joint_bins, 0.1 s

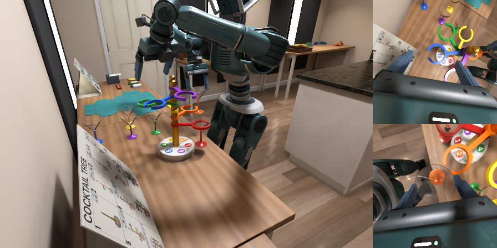R joints 115 15 -104 127 -79 55 19, 264 44 251, 0 26 -97, 100 0 0, 85. L joints 104 50 -82 77 -64 89 -43, 542 238 404, 13 -48 -87, -97 -26 0, 100. Torso joints 468. Base. Camera 737 912 566, -38 -81 -46, -90 43 -2

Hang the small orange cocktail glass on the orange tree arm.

128 127 128 127 128 128 128 187 128 128 128 128 128 128 128 233 128 128 128 128
